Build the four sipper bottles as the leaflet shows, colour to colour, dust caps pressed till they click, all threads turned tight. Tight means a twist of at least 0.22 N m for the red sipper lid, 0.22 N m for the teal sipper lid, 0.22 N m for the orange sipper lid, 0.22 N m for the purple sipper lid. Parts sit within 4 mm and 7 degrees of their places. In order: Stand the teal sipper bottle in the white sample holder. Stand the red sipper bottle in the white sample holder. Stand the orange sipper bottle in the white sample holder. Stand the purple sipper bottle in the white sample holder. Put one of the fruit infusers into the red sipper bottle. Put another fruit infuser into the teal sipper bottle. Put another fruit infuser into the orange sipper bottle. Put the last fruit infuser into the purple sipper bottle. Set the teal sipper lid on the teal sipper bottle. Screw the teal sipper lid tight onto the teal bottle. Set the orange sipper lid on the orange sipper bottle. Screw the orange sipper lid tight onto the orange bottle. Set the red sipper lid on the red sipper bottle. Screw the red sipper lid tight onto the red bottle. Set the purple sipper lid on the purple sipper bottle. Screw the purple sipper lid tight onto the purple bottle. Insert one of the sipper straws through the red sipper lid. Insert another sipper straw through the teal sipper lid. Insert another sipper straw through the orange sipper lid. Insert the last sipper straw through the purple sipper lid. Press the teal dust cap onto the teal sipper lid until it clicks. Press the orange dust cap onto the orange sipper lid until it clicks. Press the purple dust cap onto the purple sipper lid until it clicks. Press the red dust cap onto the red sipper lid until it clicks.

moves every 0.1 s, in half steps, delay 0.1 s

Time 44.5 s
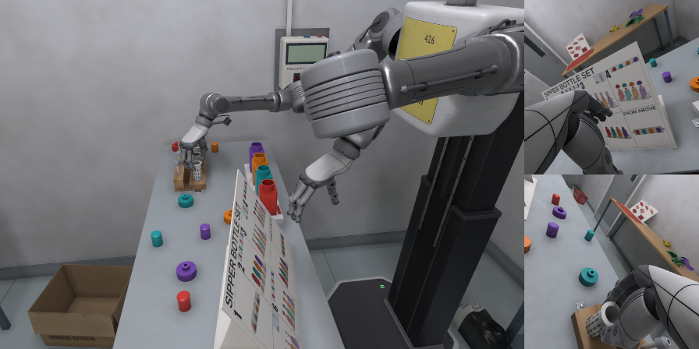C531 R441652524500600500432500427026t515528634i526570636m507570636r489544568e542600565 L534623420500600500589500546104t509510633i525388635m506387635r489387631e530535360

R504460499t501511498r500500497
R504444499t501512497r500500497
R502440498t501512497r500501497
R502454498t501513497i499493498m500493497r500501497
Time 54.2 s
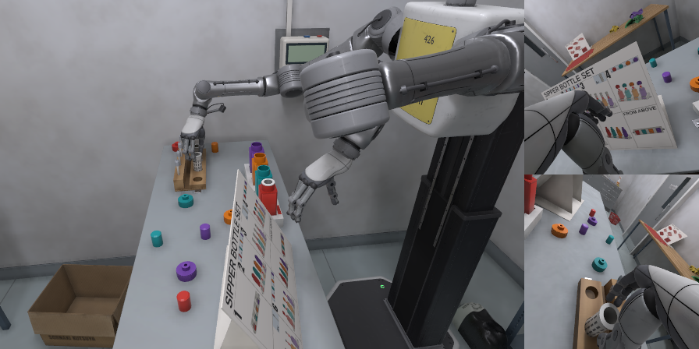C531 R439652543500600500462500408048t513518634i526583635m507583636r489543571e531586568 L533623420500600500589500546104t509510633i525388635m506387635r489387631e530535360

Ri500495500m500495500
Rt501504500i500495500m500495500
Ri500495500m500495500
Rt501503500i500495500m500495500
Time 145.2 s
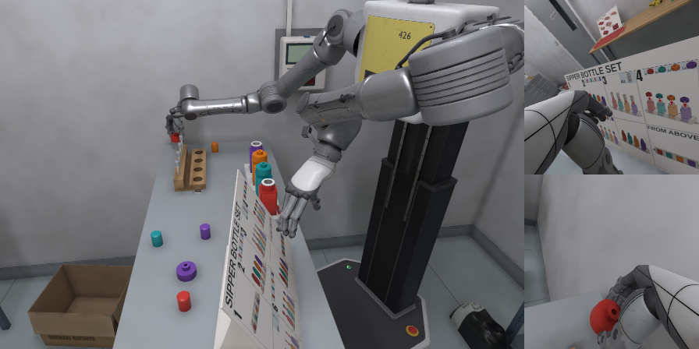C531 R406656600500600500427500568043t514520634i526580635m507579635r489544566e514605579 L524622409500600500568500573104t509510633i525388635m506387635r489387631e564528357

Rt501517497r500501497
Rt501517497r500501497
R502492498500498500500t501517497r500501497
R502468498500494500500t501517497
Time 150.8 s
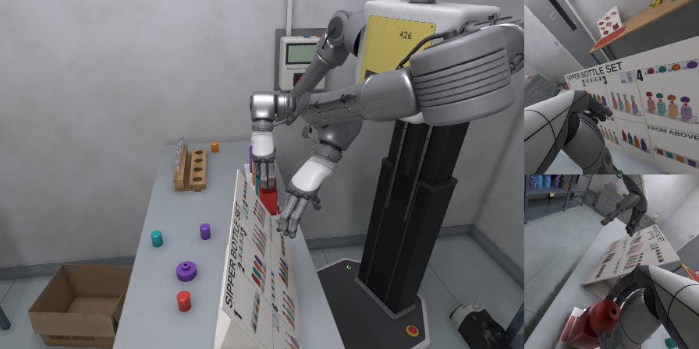C531 R506636471502600498495498400043t514520634i526580635m507579635r489546560e529616575 L524622409500600500568500573104t509510633i525388635m506387635r489387631e564528357

R504502501502510500500t500517497i499491499m500493499
R506502501504530503500t500517497
R508502501503552505500t500517497e565544465
R506504501502574502500t500517497e591556446
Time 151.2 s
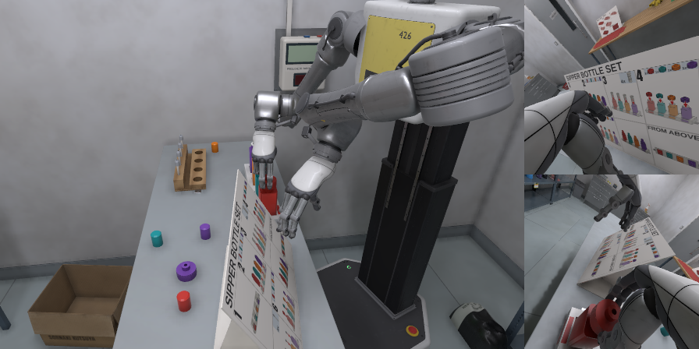C531 R506636471500600499474499403043t514520634i526580636m507579635r489546560e536621571 L524622409500600500568500573104t509510633i525388635m506387635r489387631e564528357

R506504501502588500500t500516497
R506504499502590500500t500516497
R504504499502592500500t500516497
R504504499504592501500t500516497m500493498e554520416
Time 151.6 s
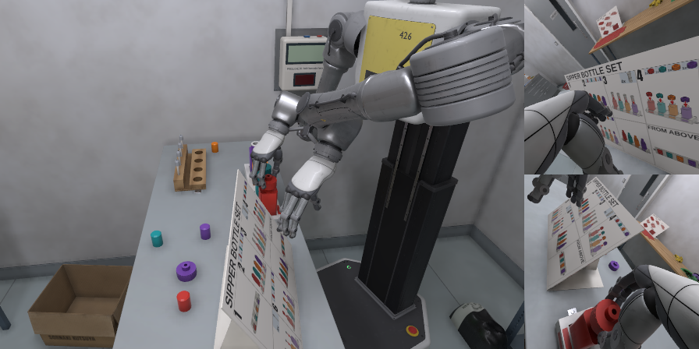C531 R506636471500600498420499440043t514520634i526580636m507579635r489546560e557632555 L524622409500600500568500573104t509510633i525388635m506387635r489387631e564528357

R506504499504582501500t500508499i499496499m500497499e527510430
R504504501502564500500t500499500i500499500m500499500
R504502501502538500500i500501500m500501500
Rt500499500 L502498502
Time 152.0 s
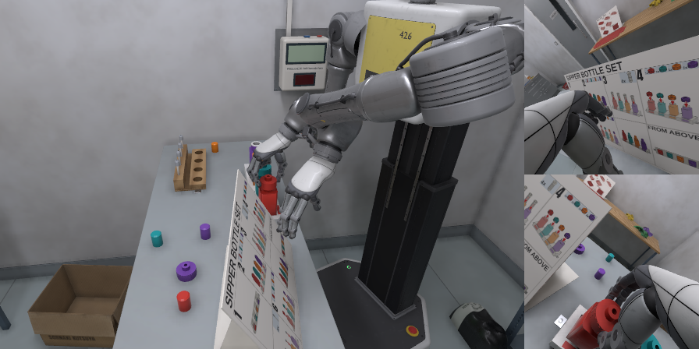C531 R507636471500600499401500483046t513518634i526581636m507580635r489546560e563633542 L524622408500600500568500573104t509510633i525388635m506387635r489387631e564528357

R502500500502492500500i500501500m500501500
R502500502500474500500t500499500i500501500m500501500
R502500502500452498500t499495500i500505500m500505500r500500501
R502500502500428498500t499492500i500509500m500510500r500498505e440484580
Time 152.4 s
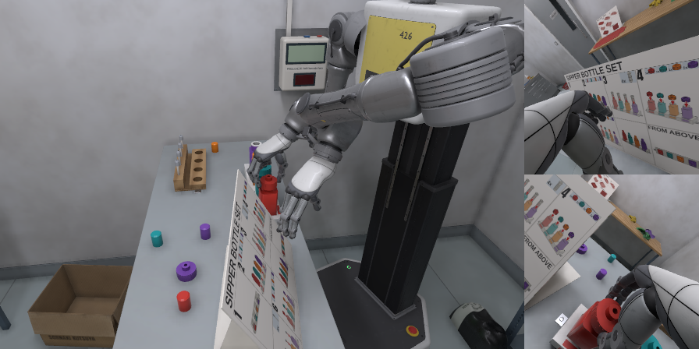C531 R507637471500600501406500465050t513517634i526583636m507583635r489546560e560633548 L524622408500600500568500573104t509510633i525388635m506387635r489387631e564528357

R499498504498414500500t499495500i499507500m500507500r500497507
R499496504498410500500t500498500i499503500r500497507
R502496502498408500500t500501500r500499506
R502496502498408498500r500500504
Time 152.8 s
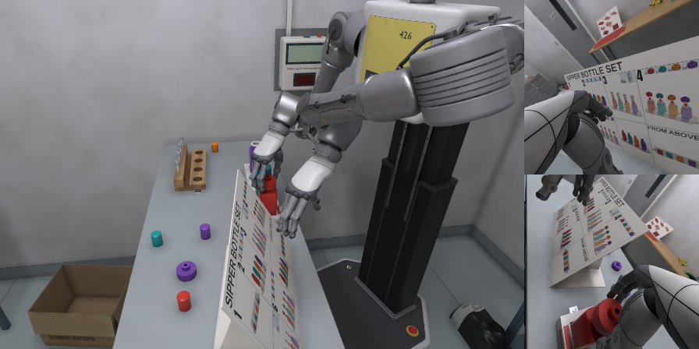C531 R507637471499600501449501414062t512512634i525590636m507590635r489543568e542625567 L524622409500600500568500573104t509510633i525388635m506387635r489387631e564528357

R500496502498420498500t501505501i500497500m500496500r500500503
R500496502496438497500t501506501i500496500m500495500
R502496500496462497500t501505500i500496500m500495500r500500501
R502496500498484498500t501504500i500495500m500495500
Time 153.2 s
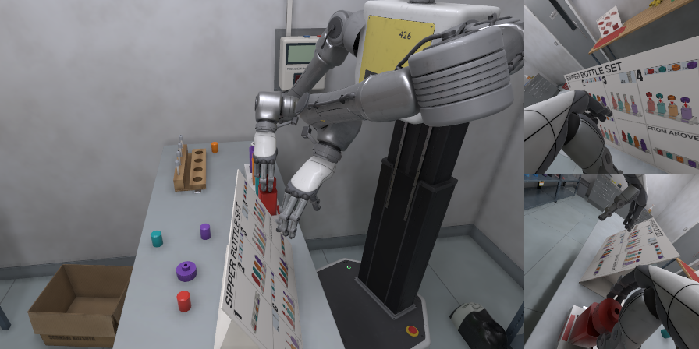C531 R507637471499600500493500400052t513517634i525586636m507585635r489543571e525614576 L524622409500600500568500573104t509510633i525388635m506387635r489387631e564528357

Rt501504500i500495500m500495500
Rt501504500i500495500m500495500
Rt500499500i500494500m500500499
R502500500500510500500t500501500i500499500m500499500
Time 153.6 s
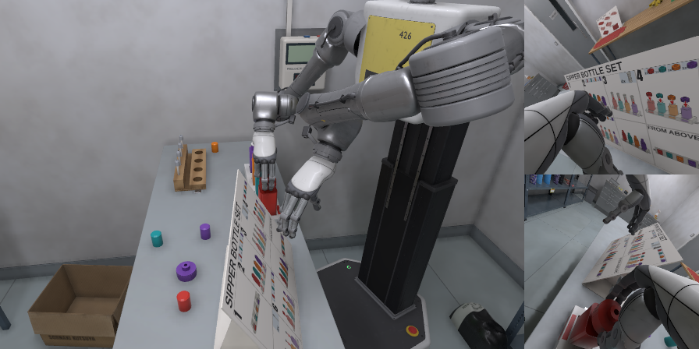C531 R507636471500600500495500400047t513518634i525581636m507582636r489543571e525613577 L524622409500600500568500573104t509510633i525388635m506387635r489387631e564528357

R502500500500528500500t501508499i500497499m500496499r500500499
R504500501500552500500t501516498i500496499m500493499r500500497
R504500501500574502500t502518497i499493499m500491498
R504500501500586502500t501517497i499493499r500500497
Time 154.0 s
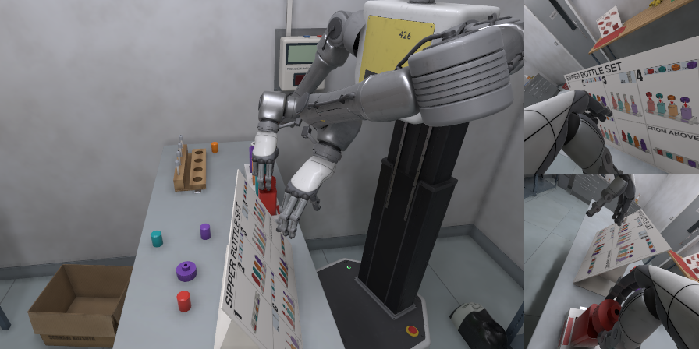C531 R507637471501600500460500409045t514521634i526581635m507582636r489543569e537622572 L524622409500600500568500573104t509510633i525388635m506387635r489387631e564528357

R502498498502590502500t501517497i499491499m499490498r500500497
R502500498502592502500t501516497r500500497
R502500500502592502500t501517497r500500497
R504498501502582500500t501509499i499496499m500495499r500500499
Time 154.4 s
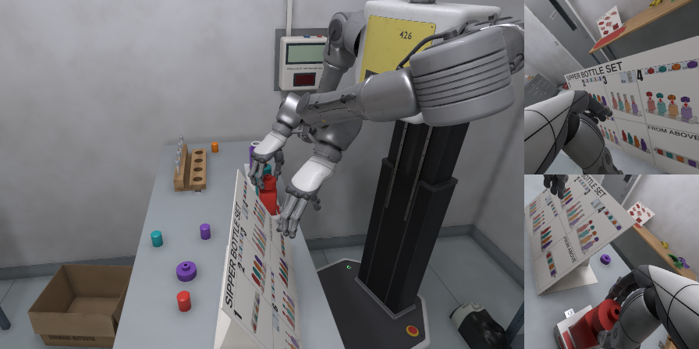C531 R507637471501600499411500455044t514520634i526580636m507582636r489543565e557632553 L524622409500600500568500573104t509510633i525388635m506387635r489387631e564528357

R502498500504564501500t500501500i500501500m501500500r500500502
R502500500504538501500t500499500m500501500
R502498500i500501500m500501500
R502498502502492502500t500499500i500501500m500501500
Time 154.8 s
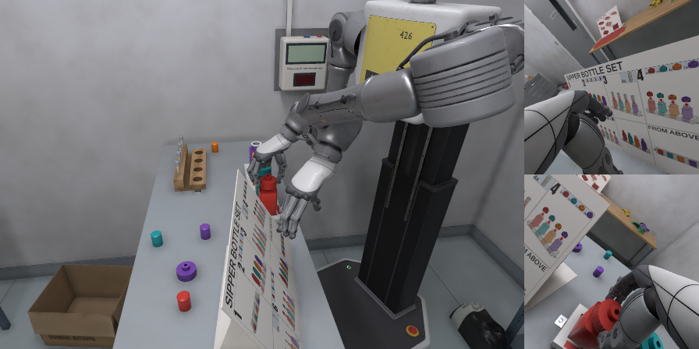C531 R507636471500600500401500484048t513519635i526582636m507584636r489543567e563633542 L524622408500600500568500573104t509510633i525388635m506387635r489387631e564528357

R502500502500474502500i500502500m500501500
R501500504500452500500t499495500i500505500m500505500e461492556
R499498504500428500500t499494500i500507500m500507500r500500502
R500498502498414500500m500505500r500500503
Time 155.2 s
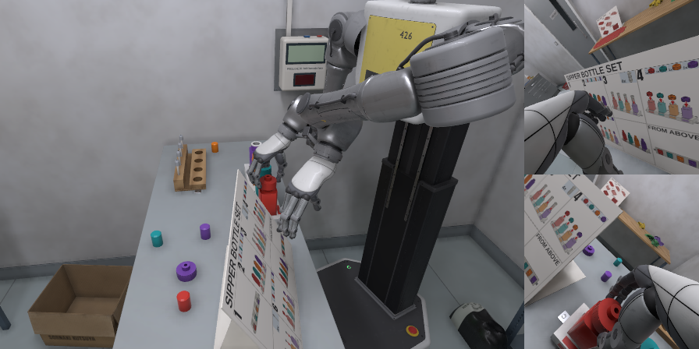C531 R507637471499600501413500451056t513515635i526586636m507588636r489543568e556631553 L524622409500600500568500573104t509510633i525388635m506387635r489387631e564528357

R502498502498408498500m500501500r500500503
R502498502498408498500r500500502
R500496502498408500500
R500496502498420500500t501505500i500497500m500496500r500500501
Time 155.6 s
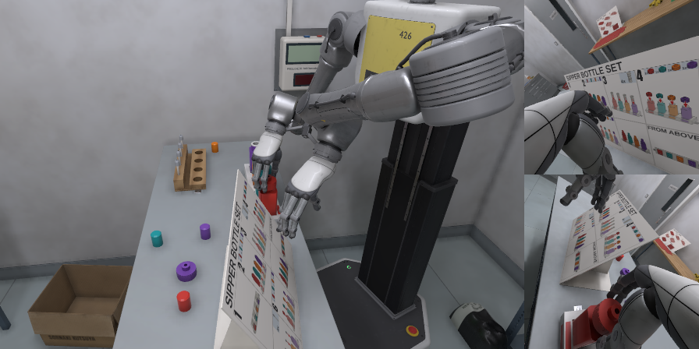C531 R507637471499600501464501407061t512512635i526589636m507589636r489543571e536621571 L524622409500600500568500573104t509510633i525388635m506387635r489387631e564528357

R502496502498438498500t501504500i500495500m500494500
R502496500496460497500
Rt501504500i500495500m500494500
Rt501504500i500494500m500494500
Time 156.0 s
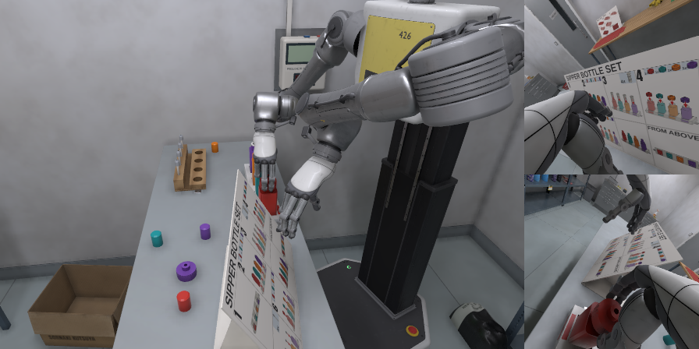C531 R507637471499600500495500400051t513517635i526584636m507583636r489543571e525614577 L524622409500600500568500573104t509510633i525388635m506387635r489387631e564528357

R504498501500500498500t501504500i500494500m500494500
Rt500500499i500494499m500499499
Rt500504499i499498499m500497498
Rt501511498i499496499m500495498r500500498
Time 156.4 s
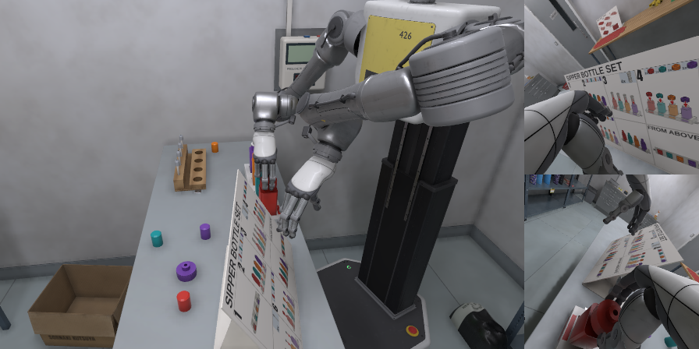C531 R507637471500600500495500400047t513517634i526579635m507580635r489543571e525613577 L524622409500600500568500573104t509510633i525388635m506387635r489387631e564528357

R502498500500504500500t501518497i499495499m500493498r500500497
R502498500500520500500t501518497i499493499m500492498r500500497
R502498500500542500500t501517497i499492499r500500497
R504498501500566502500t501516497r500500497
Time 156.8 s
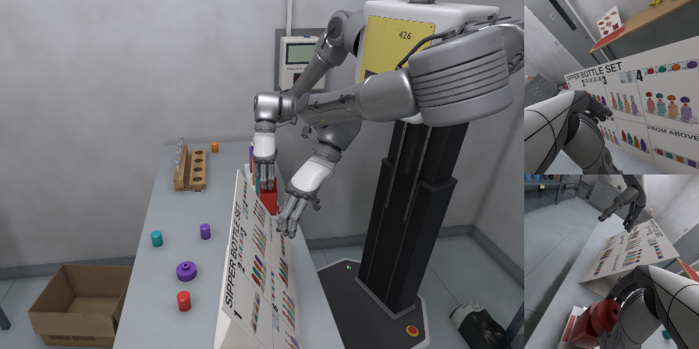C531 R507637471501600500479500402044t513519634i526580635m507580635r489543568e530617575 L524622409500600500568500573104t509510633i525388635m506387635r489387631e564528357

R504500501502582502500t501516497r500500497
R504498499502590502500t501516497r500500497
R502498498502592502500t501516497r500501497
R502500500502592500500t501516497r500501497
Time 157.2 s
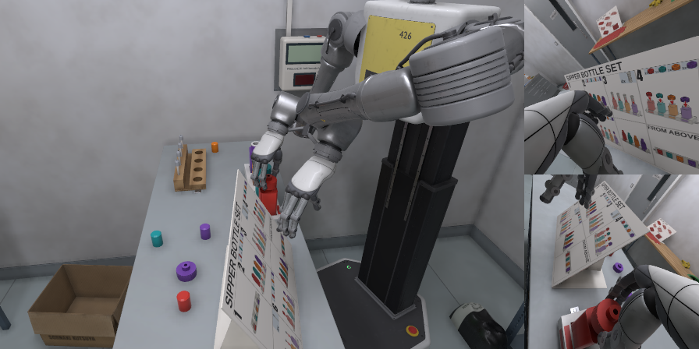C531 R507637471501600499424500435044t513519634i526580635m507580635r489544564e551629560 L524622409500600500568500573104t509510633i525388635m506387635r489387631e564528357

R502500500502588500500t500511499i499494499m500494499
R504498499502570502500t500503500i500498500m500498500r500499501
R504498499504548503500t500499500i500501500m500501500r500499502
R502498502504524501500
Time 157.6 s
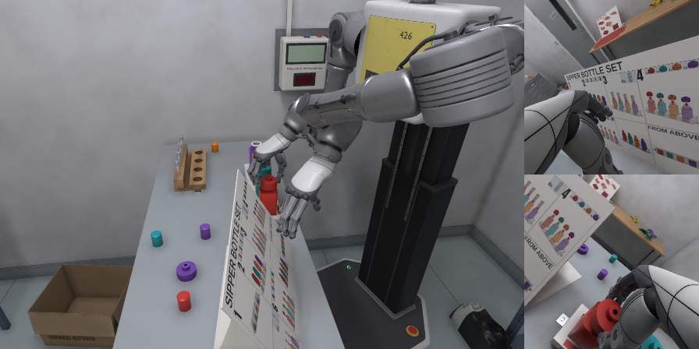C531 R507637471500600499402500481046t513518634i526580636m507580635r489543564e563633543 L524622408500600500568500573104t509510633i525388635m506387635r489387631e564528357

R502498502502502500500i500501500m500501500
R502498502500480500500t500499500i500501500m500501500
R502500502500462500500t500497500i500504500m500503500e467494545
R500500502500438500500t499493500i500508500m500508500r500500503
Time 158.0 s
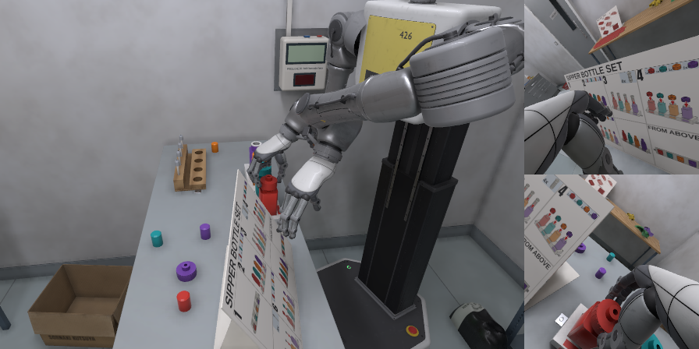C531 R507637471500600500405500470050t513517634i526583636m507582635r489543564e560633547 L524622408500600500568500573104t509510633i525388635m506387635r489387631e564528357

R500498502500418500500t499495500r500500505
R502498502498410500500t500498500r500500505
R502498502498408500500r500500504
R502496502498408498500
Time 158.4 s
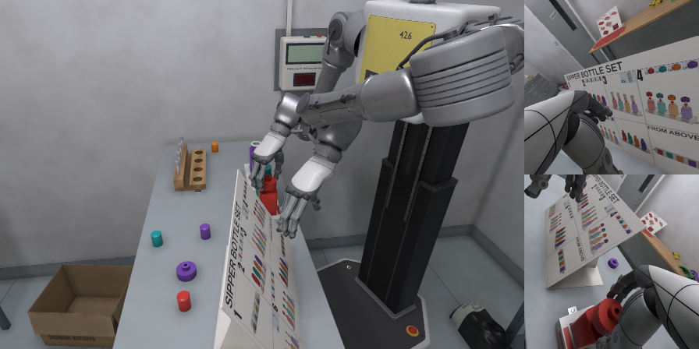C531 R507637471499600501443500418061t512512634i526589636m507589635r489543570e544626566 L524622409500600500568500573104t509510633i525388635m506387635r489387631e564528357

R500496502498414498500t501503500i500498500m500498500
R500496502496430497500t501505500i500495500m500495500
R500496502496452497500t501505500
R502496502498474498500t501504500i500495500m500495500
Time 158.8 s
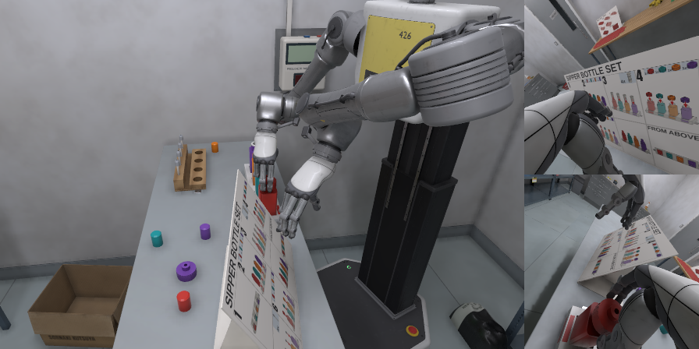C531 R507637471499600500491500400053t513517634i526585636m507585635r489543571e526614576 L524622409500600500568500573104t509510633i525388635m506387635r489387631e564528357

Rt501504500i500495500m500495500
Ri500495500m500495500
Rt500499500i500494500m500499500
Rt500502500i499499500m500499500
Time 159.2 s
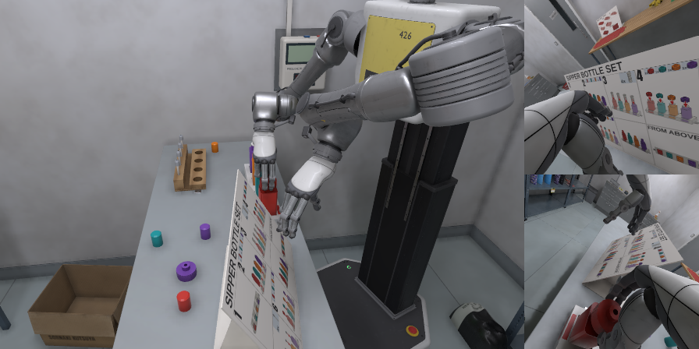C531 R507637471500600500495500400047t513518634i526581636m507582636r489543571e525613577 L524622409500600500568500573104t509510633i525388635m506387635r489387631e564528357

R502500500500504500500t501509499i499497499m499496499r500500499
R502500500500522500500t501516498i499495499m499493498r500500497
R504500501500542500500t501517498i499493499m500492498
R504500499500564502500t501516498i499491499m500491498r500500497
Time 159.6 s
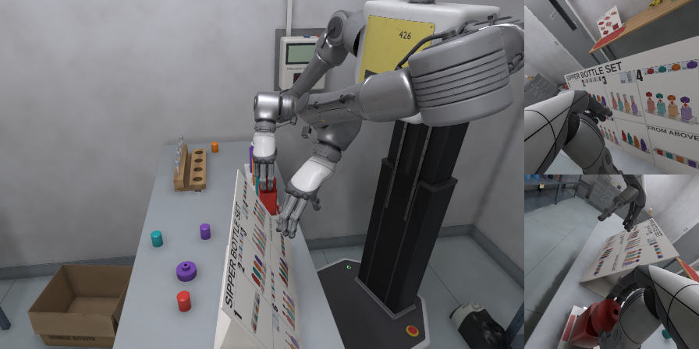C531 R507637471501600500479500402045t514520634i526581635m507582635r489543569e530617575 L524622409500600500568500573104t509510633i525388635m506387635r489387631e564528357

R504500499500582502500t501516497r500500497
R504500501500590502500t501516497r500500497
R502500500502592502500t501516497r500500497
R502500498502592500500t501516497r500501497
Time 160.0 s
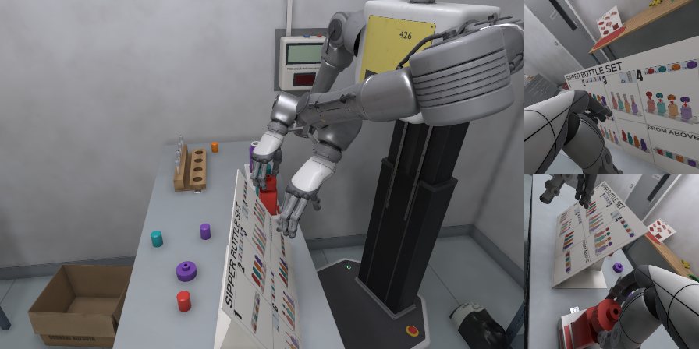C531 R507637471501600499424500434045t514520634i526580636m507581636r489543565e551629561 L524622409500600500568500573104t509510633i525388635m506387635r489387631e564528357

R502500498502588500500t500511498i499494499m500493498r500500498
R504500501504570503500t500503500i500498500m500498500r500500501e546514419
R504500501504550503500t500499500i500501500m500501500
R502498502502524502500
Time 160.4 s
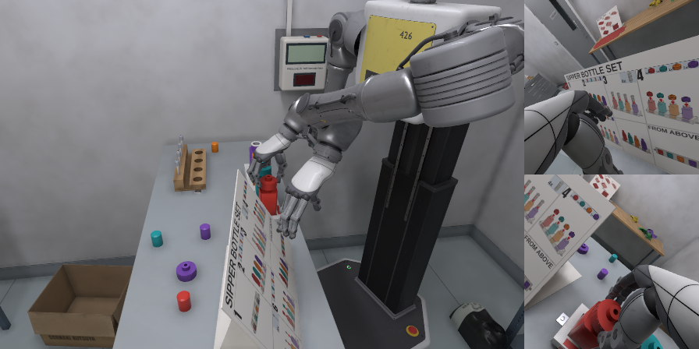C531 R507637471500600500402500482047t513519634i526581636m507582636r489543565e563633543 L524622408500600500568500573104t509510633i525388635m506387635r489387631e564528357

R502498502502502500500i500501500m500501500r500500501
R502500502502480500500t500499500i500501500m500501500
R500500502500460500500t500497500i500504500m500503500
R500500502500436500500t499493500i500508500m500507500r500500502e448488572
